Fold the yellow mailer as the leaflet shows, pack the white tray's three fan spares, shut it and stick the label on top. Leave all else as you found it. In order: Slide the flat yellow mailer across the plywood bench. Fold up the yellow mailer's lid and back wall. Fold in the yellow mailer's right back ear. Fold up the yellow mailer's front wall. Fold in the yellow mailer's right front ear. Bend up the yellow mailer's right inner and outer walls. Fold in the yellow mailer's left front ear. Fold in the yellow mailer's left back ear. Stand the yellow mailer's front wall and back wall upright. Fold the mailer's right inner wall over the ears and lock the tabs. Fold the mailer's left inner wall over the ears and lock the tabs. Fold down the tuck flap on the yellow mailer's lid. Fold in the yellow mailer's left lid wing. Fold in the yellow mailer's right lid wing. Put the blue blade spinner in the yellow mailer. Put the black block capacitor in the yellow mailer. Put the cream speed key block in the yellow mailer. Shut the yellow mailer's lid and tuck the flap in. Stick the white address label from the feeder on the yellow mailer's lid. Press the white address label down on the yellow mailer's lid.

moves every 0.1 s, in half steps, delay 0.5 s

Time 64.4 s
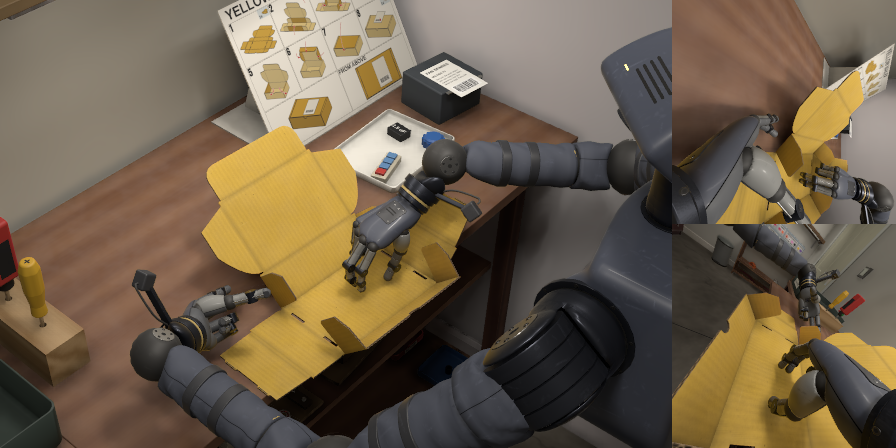C541 R516805567483598490418480446045t515517624i523576625m506577626r490541566l478539560e621768592 L468792546584498554540434436096t514531614i524374614m505394626r490462559l479462554e499780451

R502446499
R506412488496500506500t500498500
R516410468496502506500t501504500
R529442441495504507500t502505500
R540474421495506509500
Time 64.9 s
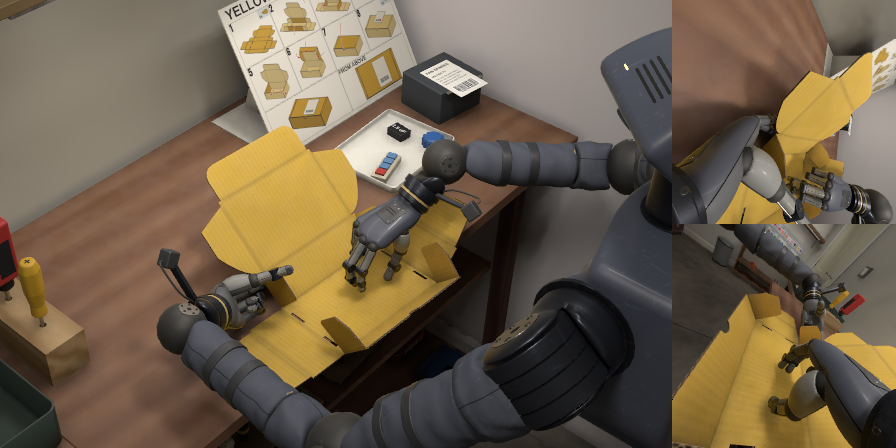C541 R516805567483598489418480446045t514517624i523576625m506577626r490541566l478539560e621768592 L477794558585495552534430438096t514531614i524374614m505394626r490462559l479462554e501780460

R545496409494508510500
R546502407494508510500
R546506407494506510500
R541512409493506512500
R523536420488506517500
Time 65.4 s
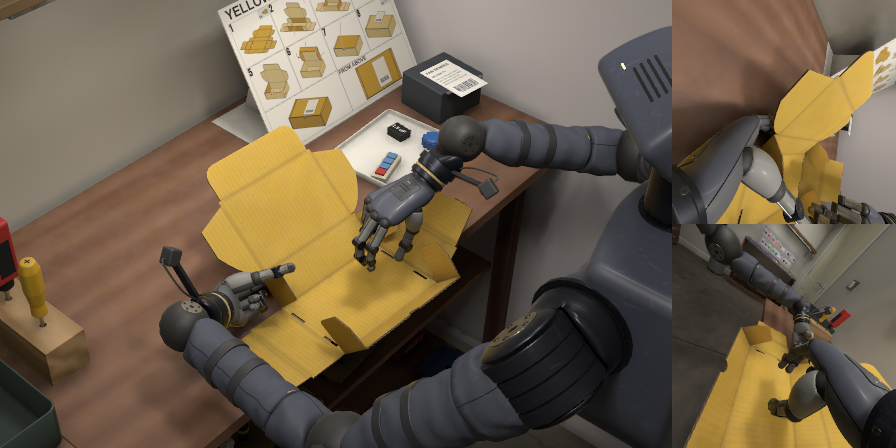C541 R520788558478597487418475449046t514515625i523576625m506577626r490541566l478539560e624764595 L477794559585495552534430438096t514531614i524374614m505394626r490462559l479462554e502781461

R504562434488504521500
R488584457488500521500
R477586480490500520500 L500500500
R471554505 L504496498504498505500
R471514518 L506490495507498510500
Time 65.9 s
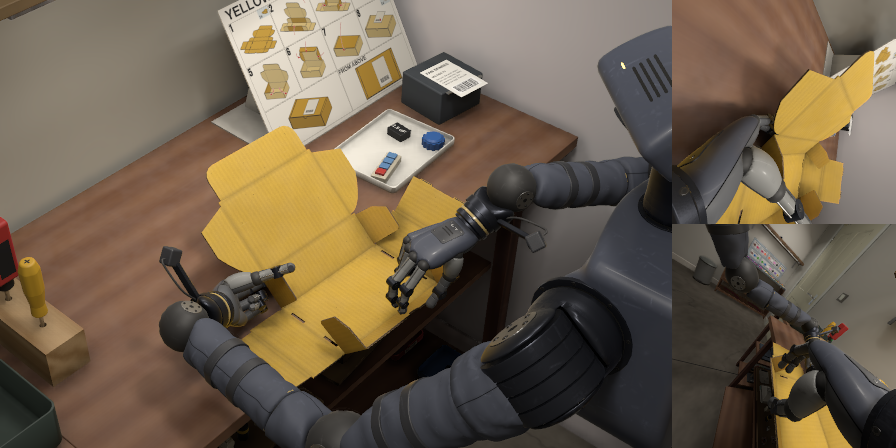C541 R531789534467593483418463456046t515516625i523576625m506577626r490541566l478539560e634772589 L477794559585495552534430438096t514531614i524374614m505394626r490462559l479462554e502780461

R474492524 L506490495511498514500
R478490524500500500500 L506494495515498517500
R480490523m500499500 L507496497515498517500m499501500
R478490524 L507496497513498518500m499502500
R477492522r500499500 L507496497515496517500m498504499
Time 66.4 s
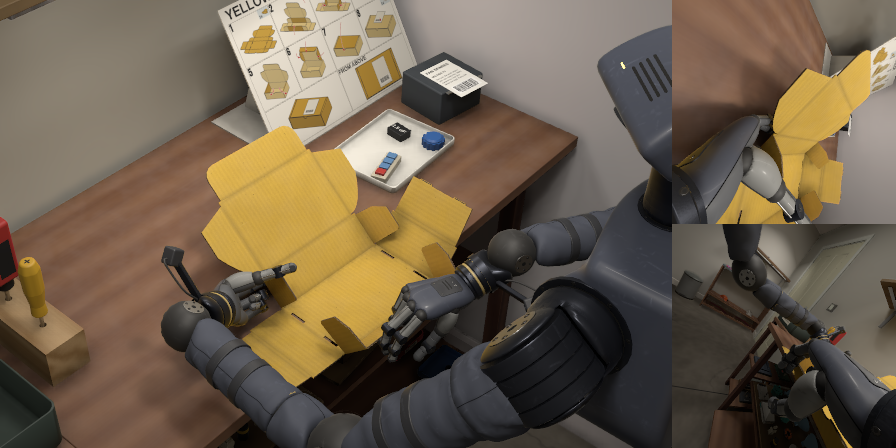C541 R526806527454585476424448461046t515516625i523577625m507577626r490541566l478539560e640781579 L478793559585496553536431437096t514531614i524374614m505394626r490462559l479462554e502781460

R477494522 L506500495514496515500m499505499
R477496522m499500500 L506502495514498515500m499505500
R476498523r500500501 L507502497515498517500m500504501
R476498523 L507504497515496517500m501503502
R476500523m499500499e479480517 L507506497514496515500m502501503
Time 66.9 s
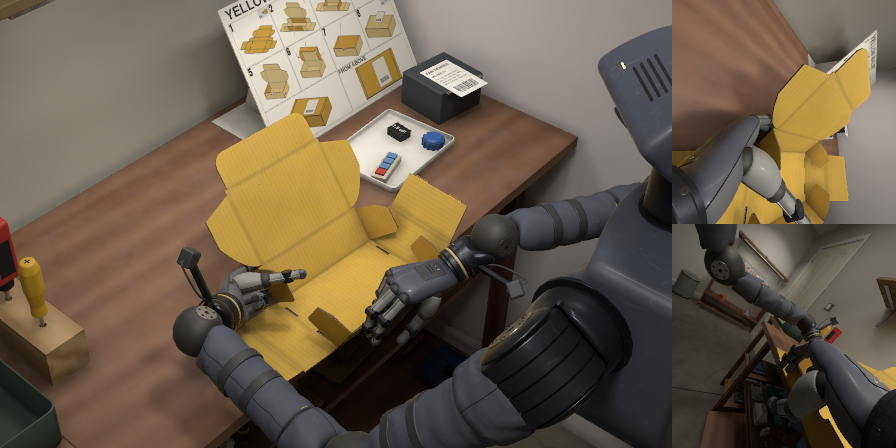C541 R520803533453585476425447461045t515516625i523577625m507577625r490541566l478539560e634778584 L479792557584503555548447430096t514531614i524374614m504393625r490462559l479462554e506785456

R476500523e478480515 L507506497514498515500m503499502
R478500524 L507506497514498515500m503499501
R485500514 L505506497510498511500m501502500
R494500505 Lm499504499
Rm500501501 Lm496504499
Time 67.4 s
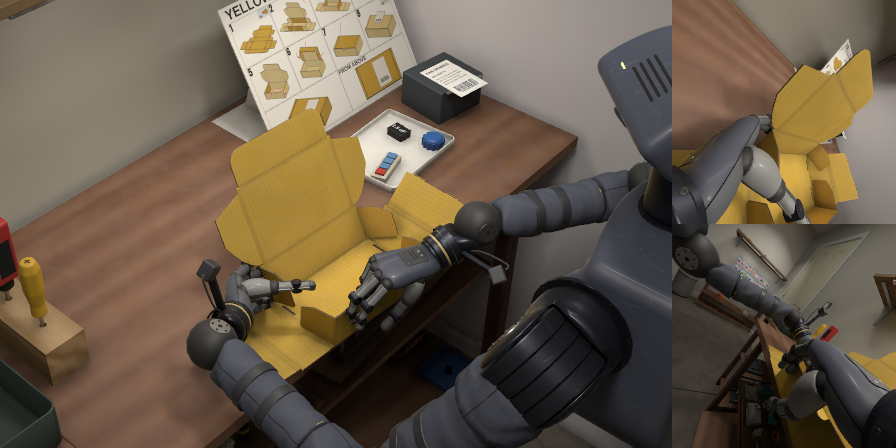C541 R514801539453585476425447461045t515516625i523577625m506577625r490540566l478539560e629774587 L481793556581508558557465426096t514531614i524374614m503395625r490462559l479462554e511789453

L500500500m494506500
Rr499500501 Lm493509501
L502504499m495512501
L504510498504496505500m498514502
L507518497511492513500m501513502
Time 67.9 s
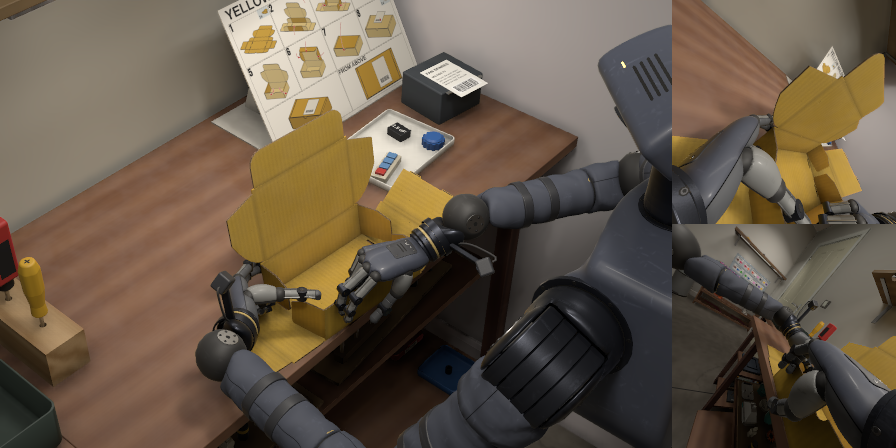C541 R510801542453585476424448461045t515516625i523577625m506576624r490540566l478539560e625771590 L482794556579511560561477424096t514531614i524374614m506390625r490462559l479462554e514791451

Rr500500502 L510522497512490516500m504510502e524516482
Rm500501500 L510522497514490515500m506505501e517512476
L510522497514490515500m506499501e515510475
R502496504r501501501 L511524499512492516500m505494499e515510481
R521466516 L509520500508496512500t491499500m501490498e513508489
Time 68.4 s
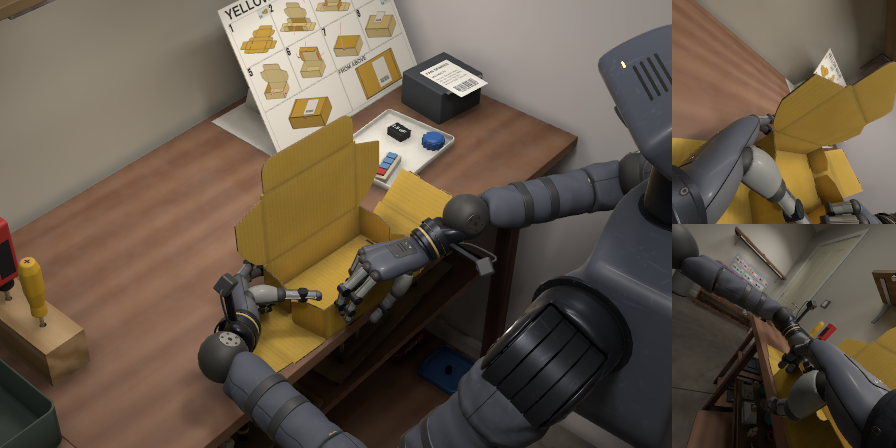C541 R510801542453585476424448461045t515516625i523577625m506577625r489540566l478539560e625771590 L482794556577511562563481425096t514531614i524374614m501397625r490462559l479462554e515792451

R543434530 Lt484499500m496490497e509504496
R555418536498502501500r500500499 Lt478498500m491495497
R555420540m500499500 Lt475497500i500498499m493502499
R548430554498498501500 Lt476497500i501496497m499506502
R542442573499494503500
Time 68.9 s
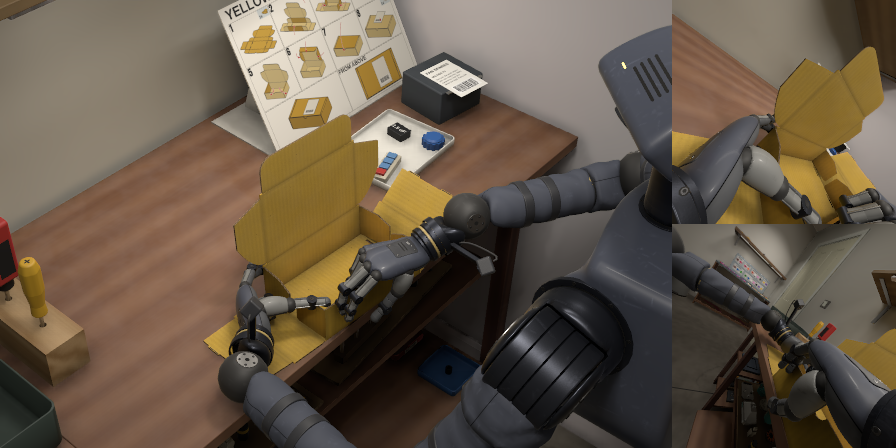C541 R511800543453585476424448461045t515516625i523577625m506577625r490540567l478539560e626771590 L483798556570514570571500429096t528530615i524374614m509393626r490462559l479462554e520795446

R535458590498490505500
R527470598497488508500 Lt480501498i501504503m504507502
R526474601495486509500 L504514498504500503500t478500498m505511502
R528476600495486509500 Lt476498499m506514502
R536488598494486512500 L504514498t473496499i499501501m504514501
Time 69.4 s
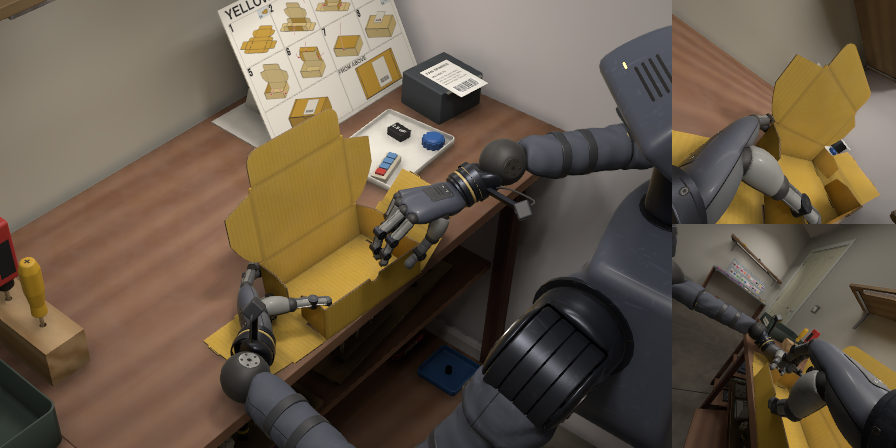C541 R525780555452584476425447461045t515516625i523577625m506577625r490540566l478539560e640758597 L484798556570514570571499430096t526529616i523371611m501390624r490462559l479462554e520795446

R545506594493486512500 Lt472495499m501511500
R552522590491488513500 Lm498506500
R553534587491488513500
R553544583491490513500e490518494 L503518496503500505500
R551552578493490512500e481514498
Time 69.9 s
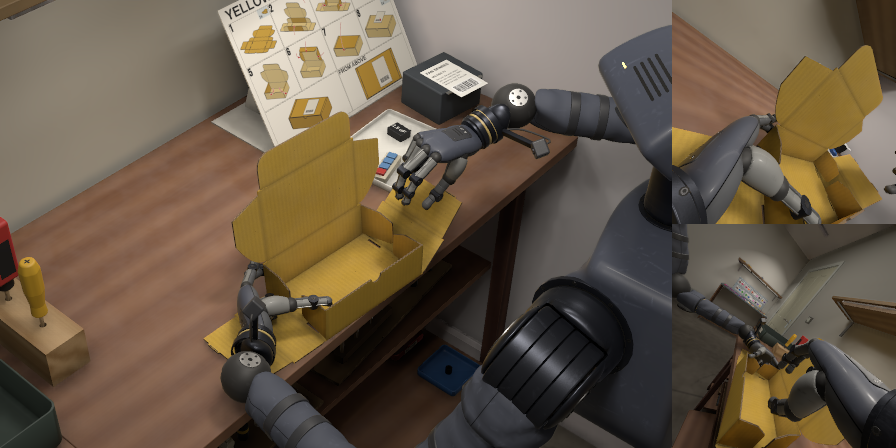C541 R533772581449580468434440455045t515516625i523577625m506577625r490540566l478539560e649754597 L483798556570513571571498430096t525531615i524374614m507396626r490462559l479462554e520795445

R543566566494492510500
R532580547495494504500 L502518499
R501590511501496497500
R475584481505498493500
R473554477
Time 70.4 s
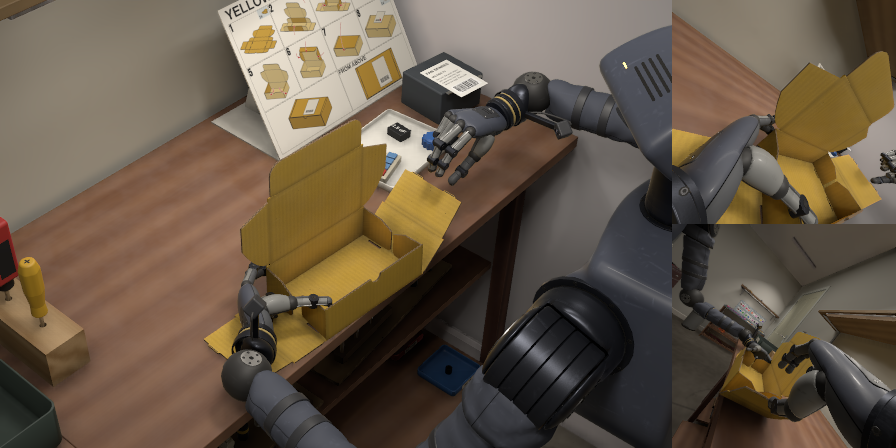C541 R548779604443569456448428454045t515516625i523577625m506577625r490540566l478539560e650759594 L484797556569514571572498430096t522529615i523375614m505399626r490462559l479462554e520795445

hold
R498504501
hold
hold
hold
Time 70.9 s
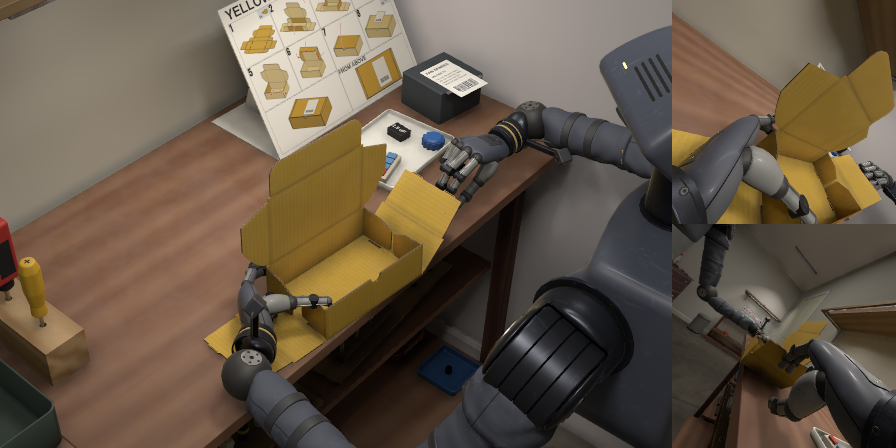C541 R551798609443568454452427452045t515516625i523577625m506577625r490540566l478539560e641766592 L484797556569514571571498430096t521530615i523375614m505399626r490462559l479462554e519795445

R497500499
hold
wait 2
R483484484502500499500
R467466465503500496500e513490505
R459460456505498496500e512486506
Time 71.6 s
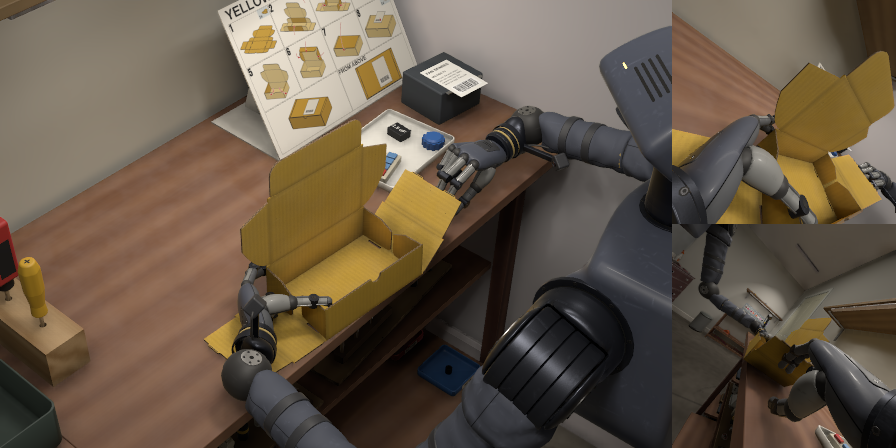C541 R550799608443568454451427452045t515516625i523577625m506577625r490540566l478539560e641767592 L484797556569514571571498430096t521530615i523375614m505399626r490462559l479462554e519795445

R459462456505498496500e503490507
R454470456505498493500e495492507
R450476455509498491500
R447484455514494487500m500501500
R447488455518492482500
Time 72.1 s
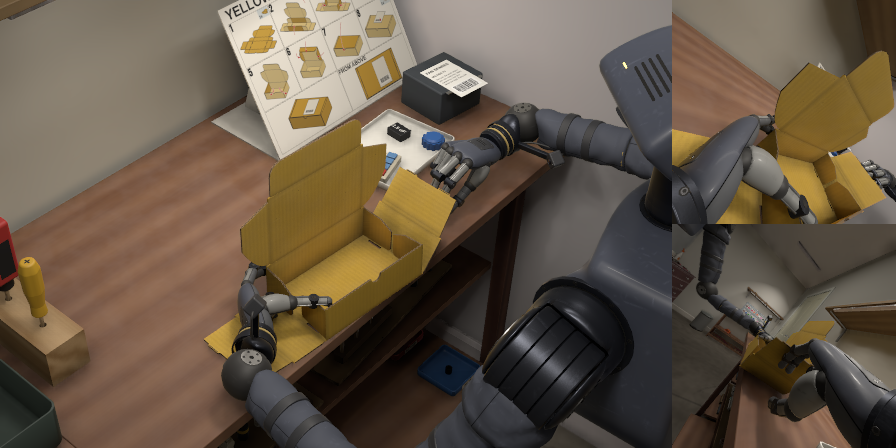C541 R546795603444570455450429451045t515516625i523577625m506577625r490540566l478539560e642766592 L484797556569514571571498430096t521530615i523375614m505399626r490462559l479462554e519795445

R455494462524492477500
R464498471528492475500
R472502478530492474500
R474504479530492474500i501504501 L501520497504502503500
R476508483531494476500i501505501m501502501e459466516
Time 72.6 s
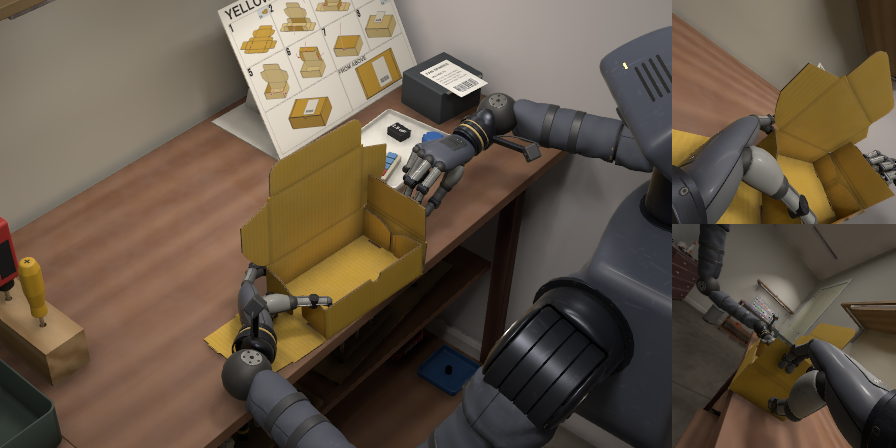C541 R534788591453579460446438443045t515516625i523577625m506576625r490540566l478539560e639764594 L484797556569514571571498430096t521529615i523375614m505399626r490462559l479462554e519795445

R479512484531494476500
R481518485531494476500i500505500
R483524488533492475500i500505500m500499500
R488538494533490475500
R496546500529492477500i500504501
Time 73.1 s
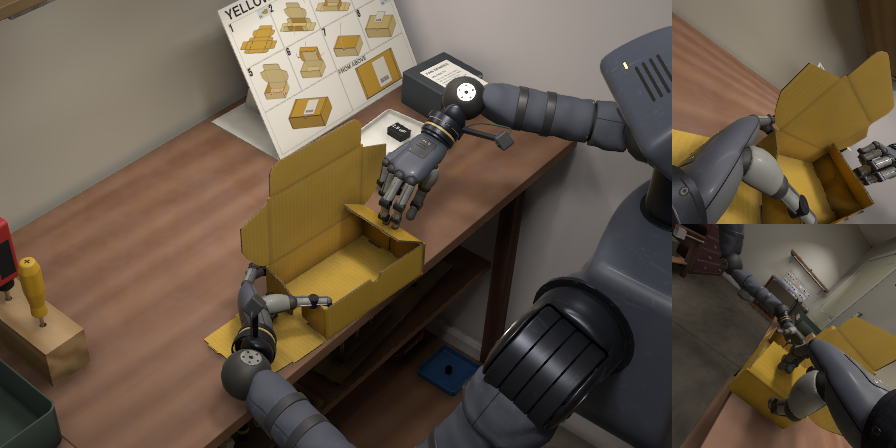C541 R527788585475595480440469426044t515516625i523574625m506577625r490540566l478539560e628757599 L484797556570514570571497430096t521529615i523375614m505399626r490462559l479462554e519795445

R499536503518496487500
R500516504i501500500m499500500
R500504504502500499500i500497500 L504518498
hold
Ri500496500
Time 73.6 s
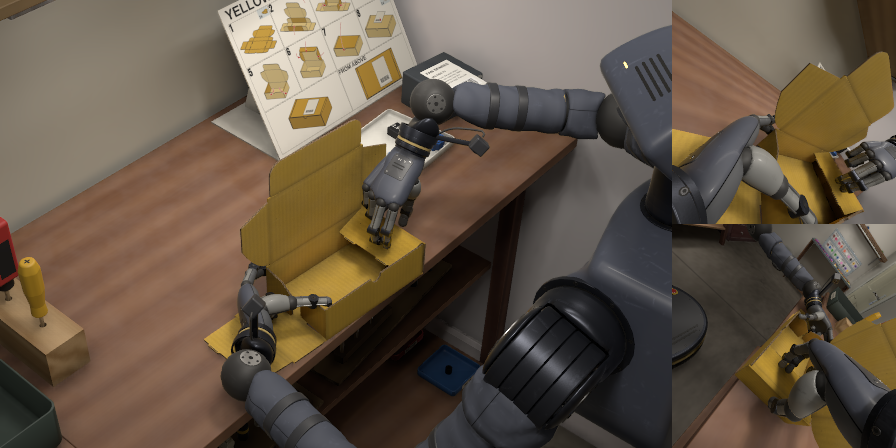C541 R524795583496600507443504418046t515516625i524579625m507577626r490540566l478539560e616750601 L484797556570513570571497430096t521529615i523375614m505399626r490462559l479462554e519795445

Rt500504500i500499500
R499504503t500505500
R501504502t500505500
R501504502t500504500
R501506502t500504500
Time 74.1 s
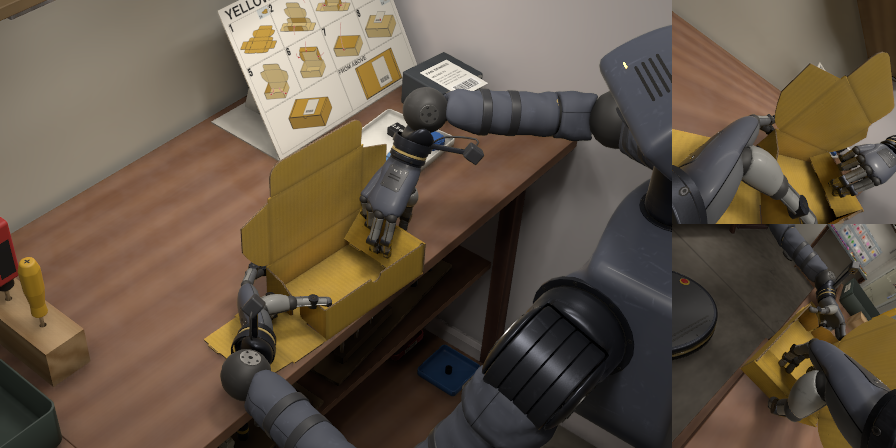C541 R524797584500599513444511418047t515516625i524580626m506577625r490540566l478539560e613750601 L484797556570513570571497430096t521530615i523375614m505399626r490462559l479462554e519795445

Rt500504500
R501504502t500504500
R501504502t500504500
Rt500504500
R501504502t500501500
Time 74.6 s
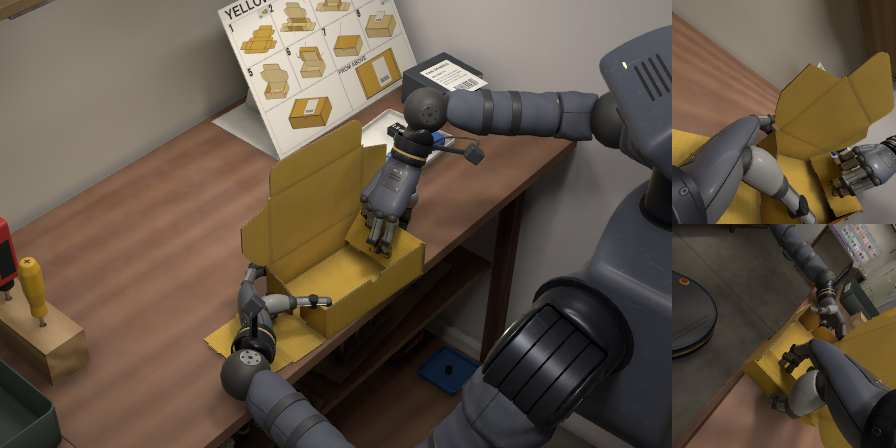C541 R525798584500599513444511418041t515523625i524580626m506577625r490540566l478539560e614750601 L484797556570513570571497430096t521530615i523375614m505399626r490462559l479462554e519795445

R501506502t500506498i499495499m500496499r500500499l501500499
Rr500500498l501500498
R501504502t500506498i500495499m500495499r500500497
Rt501506499
R500504500t501507499i500496500r500501498l500501498
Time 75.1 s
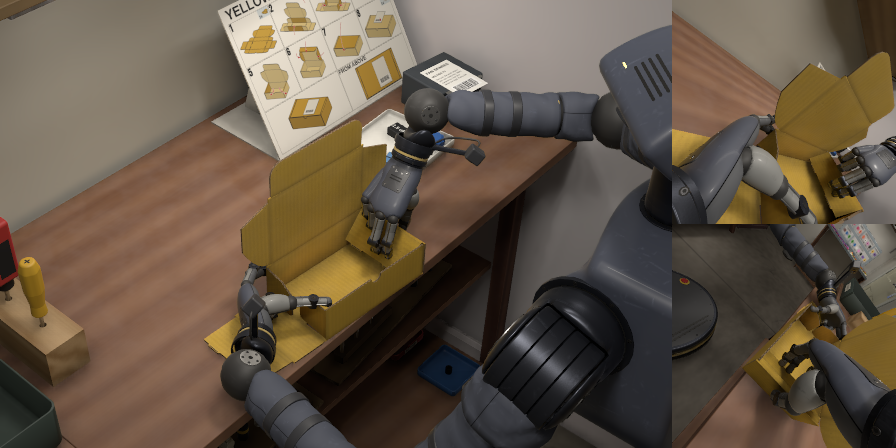C541 R525798584500599513444511418036t515527625i524580626m506577626r490540566l478539560e614750601 L484797556570513570571497430096t521530615i523375614m505399626r490462559l479462554e519795445

R500504500501500497500t501507498i500496500m500496499r500501498
R500504500t501509498i500495500m500495499
R500504500t501510497i500494499m500495499r499500498l500500499
Rt501511497i500494499
R500504500t502512497i499494499m500495499
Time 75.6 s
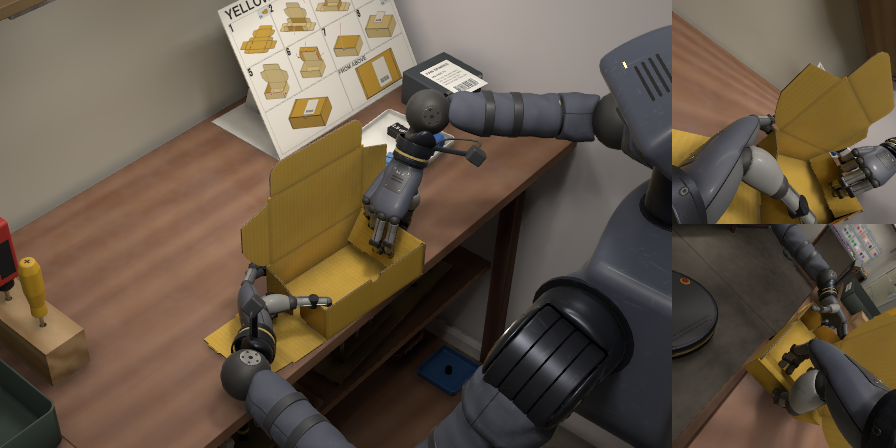C541 R525799584500599513444511418031t515530624i524577625m506574625r490540564l479539558e614750601 L484797556570513570571497430096t521530615i523375614m505399626r490462559l479462554e519795445

Rt502513497
R499504498t503513496i499494499m500495499
R499504498500498500500t503515496i500493499m500495499l500500499
Rt503516495i500493499m500495498r500501499
R498506496t503516495i500493499m500495499
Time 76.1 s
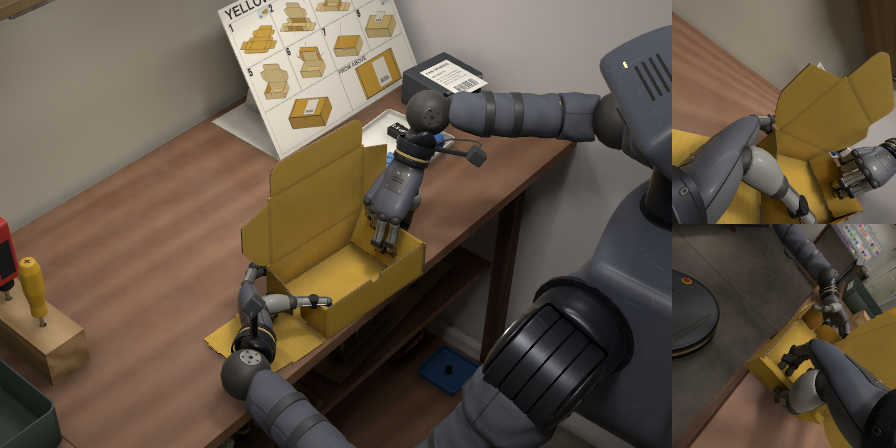C541 R526799584501599514444512418025t514532623i524574625m506571624r490541561l479540555e614750601 L484797556570514570571497430096t521530615i523375614m505399626r490462559l479462554e519795445

Rt503517494i499493499m500495499
Rt503518493i499493498m500495499r500500499
R497504495t503520493i499493499m500495499l501500499
R497506495500500500500t503521492i500493498
Rt504521491i500493498m500495498
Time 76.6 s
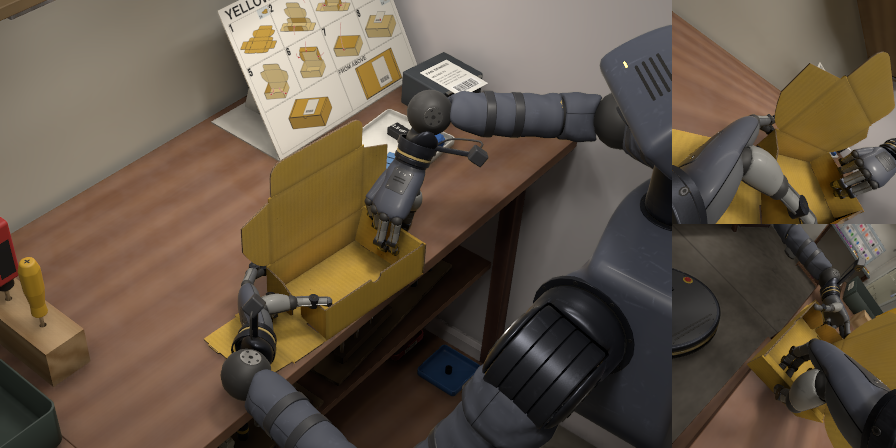C541 R527799585501599514444512418016t515536623i523570625m506566623r490541560l478540555e615750601 L484797556570514570571497430096t521530615i523375614m505399626r490462559l479462554e519795445

R495506494t504522491i499492498m500494498r500501499l500501499
R495504494i499492498 Lt483499499i500499499m498492499
R495504494t504521491i499492498m500495498 Lt484498500m497488499
R496506495t504523489i499491497m500493497r500500499 Lt484497501m497487498
Rt504524488i499490497 Lt480497500i500497498m500498500
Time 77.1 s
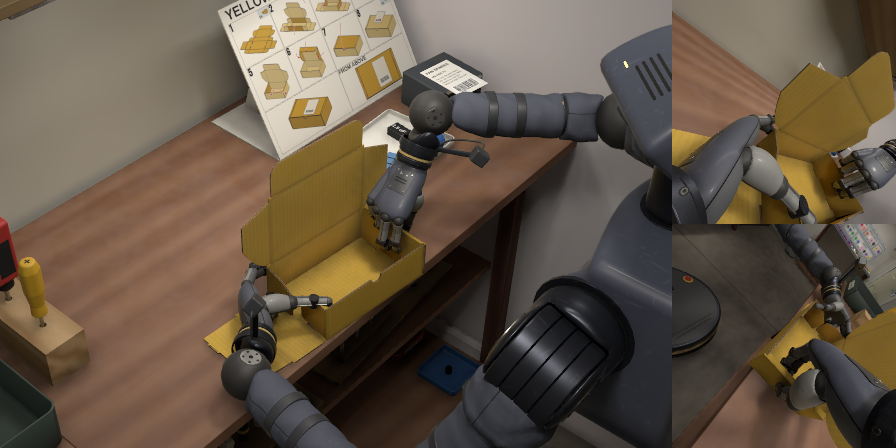C541 R527800585501599515444513418008t515540622i523565624m506561623r490541559l479540554e616750601 L484797556570514570571497430096t521530615i523375614m505399626r490462559l479462554e519795445

Rt504525488m500492497 Lt476498498m501505500
Rt505526487i499489497l500500499 Lt473500496m502506501
Rt505527486m499491496r500501499 Lt471499495
Rt505528485i499488496 Lt471497496
R496502502500500500500t505529485m499490496r500501499 L496504500500500500500t471495496m500501500
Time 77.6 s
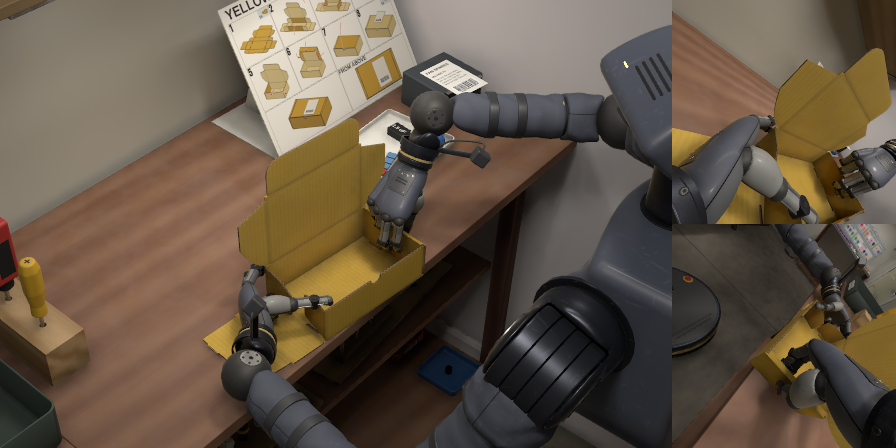C541 R528800585501599514444512418004t515542622i523563624m506560623r490542558l478541553e616751601 L484797556570514570571498430096t523527617i523377616m502387624r490462559l479462554e519795445

Rt505530484i498487495
Lt479496498
Ri498485495m500489495r500500499l500501499 Lt488498499
Lt496499500
Lt500499500
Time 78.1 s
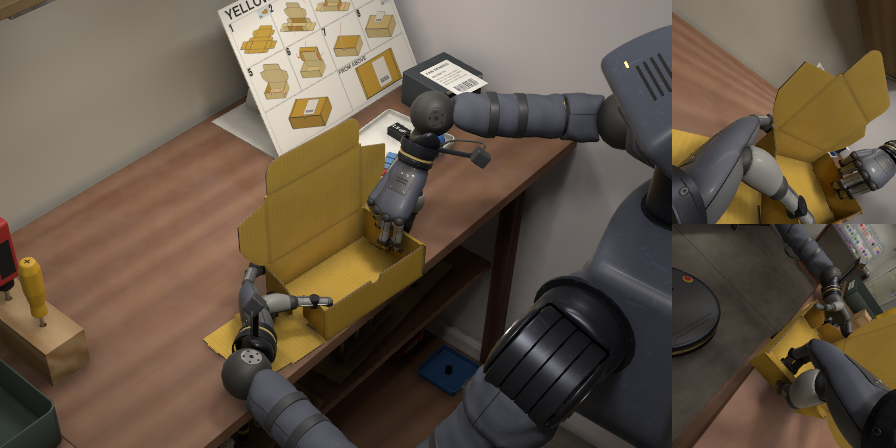C541 R528800585501599514444512418004t515542622i524563624m505560623r490543557l478541552e616751601 L484796556570513570571497430096t518529615i523374614m504393625r490462559l479462554e519795445

Lt502500500
Lt501501499
R496504497 L502510499t500501499
R496506495499498498500 L505520497506500504500
R492508493 L506530495508502507500t495501499
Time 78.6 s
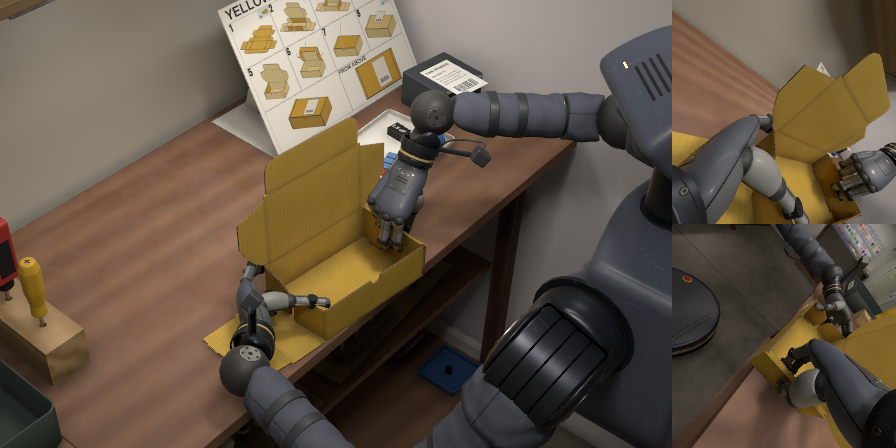C541 R528800585501599514443512418004t516543622i524564624m506560623r490543556l478542551e616751601 L483796556570514570571496430096t513528615i523374614m504394625r490462559l479462554e518794445

L505530496505502506500t490501499
Lt481502499
Lt474502499
Lt470501498
R495508494498498501500t504528485i498488496m500491496 Lt470501497i501499499
